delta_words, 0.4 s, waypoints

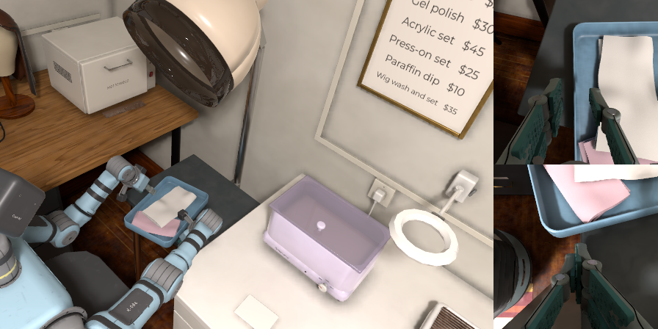R -58 1125 840, -33 90 29, 67 1 74, 0. L -209 1085 1043, 26 84 48, 88 0 -47, 34. Camera 1780, 9 66 75, 99 -14 0

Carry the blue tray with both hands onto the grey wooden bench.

R left 4 L down 35
